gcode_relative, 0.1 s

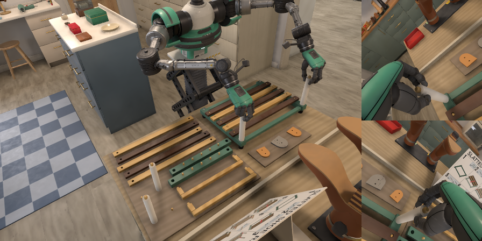R 637 -211 189, -1 1 -100, 100 3 -1, 16, tips 14 31 124, 24 61 125, 6 62 124, -9 40 58, -21 40 52. L 638 188 189, -1 1 -100, -100 8 1, 16, tips 17 -32 124, 23 -62 125, 6 -63 124, -10 -40 59, -21 -40 54. Base. Camera 1184 -773 839, -68 35 -65, 53 84 -11

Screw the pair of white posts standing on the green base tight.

T1 G91 G1 X0.0 Y0.0 Z0.0 A-0.1 B-0.1 C-9.5 S1.0
T1 M100 (thumb) 0.1 -1.1 0.5
T1 M100 (index) -0.1 1.0 0.6
T1 M100 (middle) 0.1 1.7 1.1
T2 G91 G1 X-0.5 Y0.0 Z0.5 A-0.1 B0.2 C-9.4 S1.0
T2 M100 (thumb) -0.2 1.4 0.5
T2 M100 (middle) -0.5 -1.2 0.2
T2 M100 (ring) 0.1 -0.9 -1.2
T2 M100 (little) -0.2 -0.7 -1.4
